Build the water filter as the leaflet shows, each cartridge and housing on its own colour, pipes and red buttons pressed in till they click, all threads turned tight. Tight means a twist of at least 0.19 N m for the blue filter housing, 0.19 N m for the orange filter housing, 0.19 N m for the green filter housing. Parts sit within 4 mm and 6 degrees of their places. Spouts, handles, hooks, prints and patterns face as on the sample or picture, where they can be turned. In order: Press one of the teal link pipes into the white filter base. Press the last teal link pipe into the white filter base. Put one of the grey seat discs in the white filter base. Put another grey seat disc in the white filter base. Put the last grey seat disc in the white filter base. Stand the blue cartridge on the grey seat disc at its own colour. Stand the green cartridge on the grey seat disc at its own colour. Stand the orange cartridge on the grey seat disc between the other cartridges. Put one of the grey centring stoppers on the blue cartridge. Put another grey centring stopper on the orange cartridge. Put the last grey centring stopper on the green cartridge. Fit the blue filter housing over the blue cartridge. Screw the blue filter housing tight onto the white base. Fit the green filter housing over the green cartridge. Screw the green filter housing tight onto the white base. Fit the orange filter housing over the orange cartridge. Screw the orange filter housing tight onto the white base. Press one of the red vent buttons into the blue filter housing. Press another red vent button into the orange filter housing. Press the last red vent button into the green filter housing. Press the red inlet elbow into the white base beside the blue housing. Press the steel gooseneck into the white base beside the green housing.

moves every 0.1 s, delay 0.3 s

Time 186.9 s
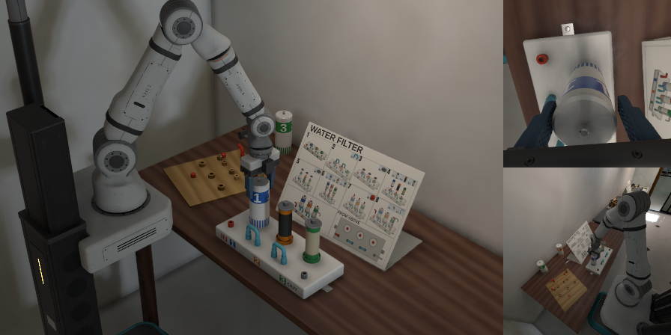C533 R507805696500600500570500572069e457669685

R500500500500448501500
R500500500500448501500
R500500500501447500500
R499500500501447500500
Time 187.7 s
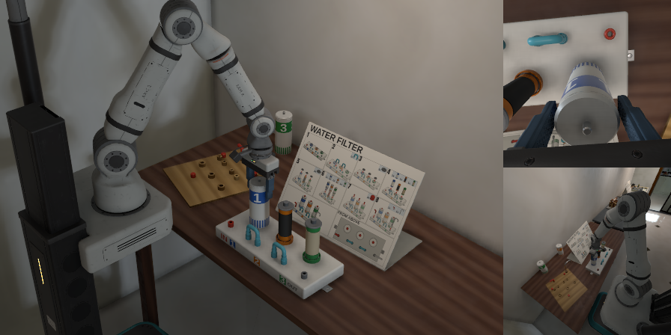C533 R507805696500600500427500568069e457669685

R500500500501447500500
R500500500501447500500
R500500500500448500500
R500500500500448500500
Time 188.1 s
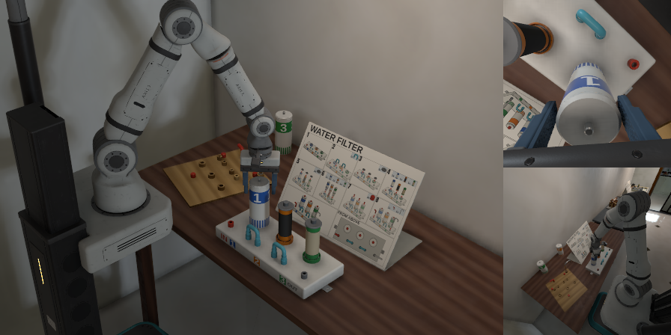C533 R507805696500600500400500496069e457669685

R500500500500447500500
R500500500500450500482
R500499500500468500500
R500499500500491500500
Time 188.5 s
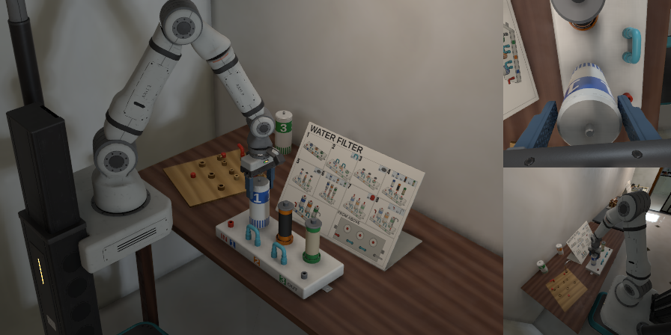C533 R507805696500600500433500426069e457669685

R500500500500519500500
R500500501500541500500
R501500501500550500500
R501500501500552500500
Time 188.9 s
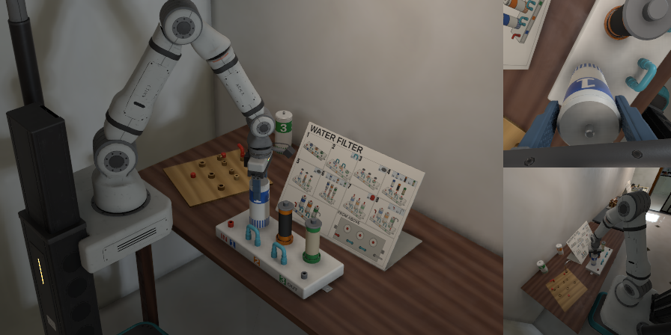C533 R507805695500600500474500403060e457669685

R501500502500552500500
R501500502499553500490
R501500502499553500500
R501500502499552500500
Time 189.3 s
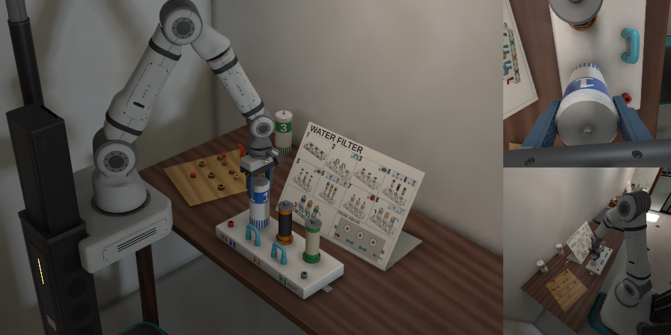C533 R507805695500600500420500441059e457669685

R502500502499552500500
R502500502499552500500
R502500501499552500500
R502500501499553500500
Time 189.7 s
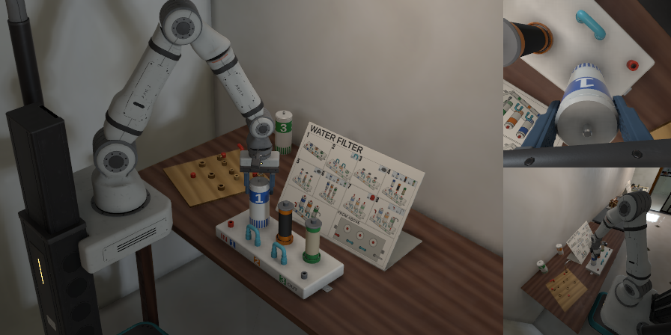C533 R507805695500600501401500514059e457669685

R502500501499553500500
R502500501499552501500
R502500501499552501500
R502500501499552501500
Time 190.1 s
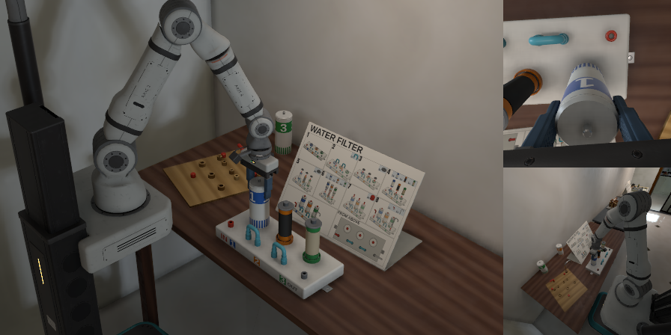C533 R507806695501600501439499579059e457669684

R502500501499552501500
R502500501499552501500
R502500500499553501500
R502500500499553501500
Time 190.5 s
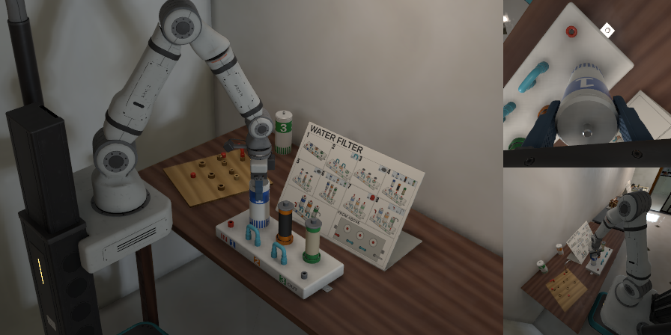C533 R507806695501600501512499599059e457669685

R502500500499552501500
R502500500499552501500
R502500500499552502500
R501500500499553501500
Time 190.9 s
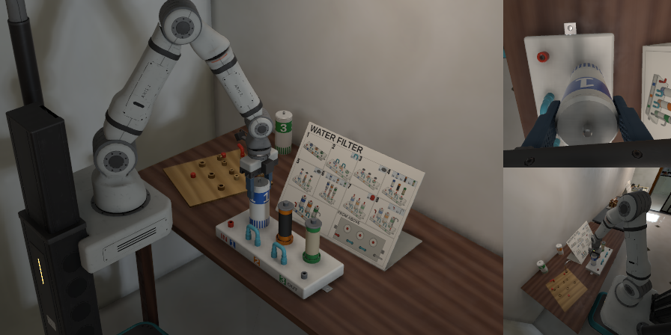C533 R507806696501600501578499562059e457669685

R501500500500553501500
R501500501500553500500
R501500500500535501500
R501500500500517501500
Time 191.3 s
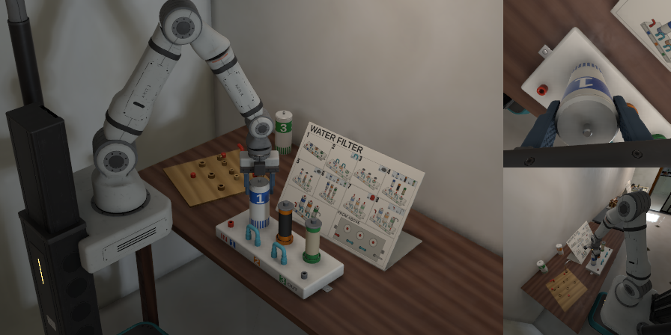C533 R507806695501600499600499494060e457669685

hold
hold
R501500500500503500521
hold
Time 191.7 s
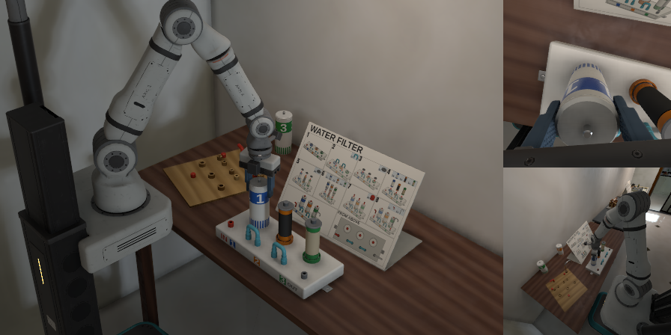C533 R507806696500600500586500449059e457669685

hold
hold
hold
hold
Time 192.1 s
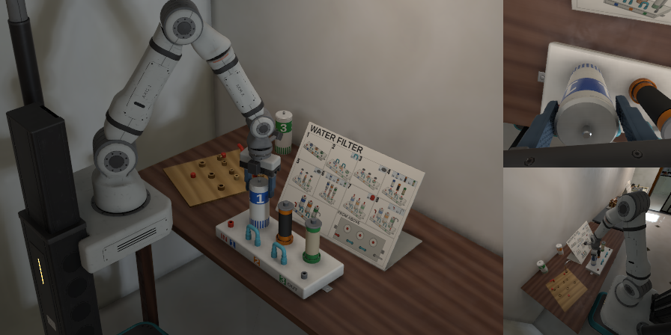C533 R507806696501600500585499448069e457669685

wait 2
R500490500
R500479500
R500466500
R500459503500499500500
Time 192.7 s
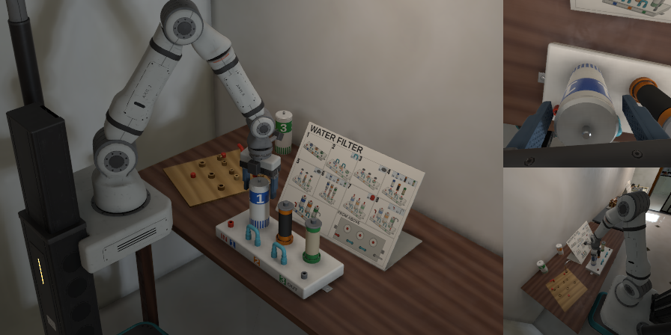C533 R507806696500600500585500447080e457669685

R501463510500497501500
R503474520500493501500
R507487533500489500500
R509496544500485500500
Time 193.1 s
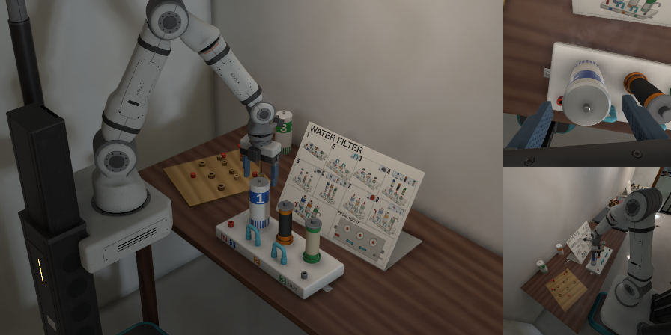C533 R507793696501600500585500447080e447664683

R508502550500483500500
R509504552500483500500
R509504553500482500500
R509504552501482500500
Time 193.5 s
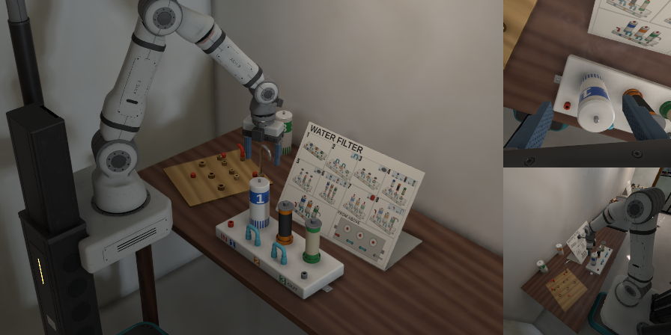C533 R510785710500600500592500461080e445664687

R509504552501482500500
R509503552501483501500
R509503553501483500500
R509503552500482500500
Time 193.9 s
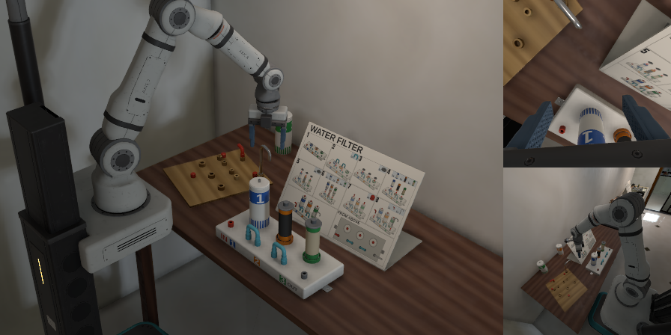C533 R514787733500600499599500487080e451669698

R509503552500482500500
R509504552501483500500
R509504552501483500500
R509503552501482500500
